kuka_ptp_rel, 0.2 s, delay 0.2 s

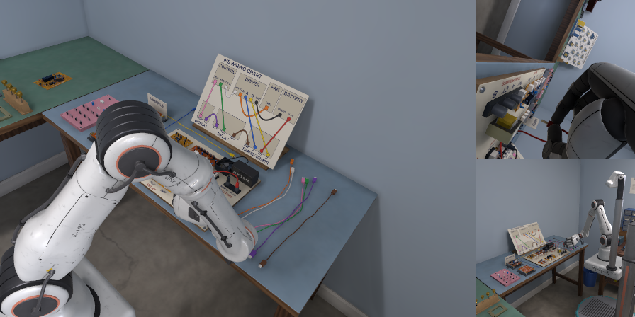R joints 29 29 126 42 100 92, 544 49 931, 78 56 -27, -59 80 -3, 0, tips 25 54 155, 26 77 157, 9 64 89, -14 61 80, -31 59 72. Torso joints 502. Base. Camera 11 -449 1719, 62 42 -66, 63 -77 11

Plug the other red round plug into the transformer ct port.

PTP_REL {A1 -0.06, A2 2.15, A3 -0.38, A4 0.68, A5 -1.02, A6 -0.43}
